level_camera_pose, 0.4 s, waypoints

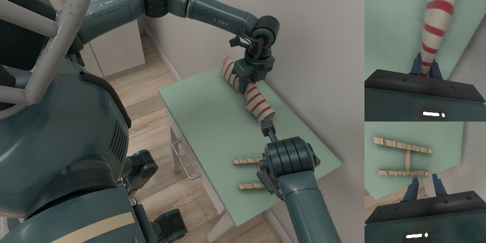R 244 510 178, 39 90 19, 81 -43 41, 36. L 205 547 487, 1 100 1, 91 -1 42, 18. Base. Camera 705, -1 84 55, 100 1 0
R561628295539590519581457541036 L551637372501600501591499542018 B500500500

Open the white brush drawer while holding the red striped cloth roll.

L539626377501600500600499509000
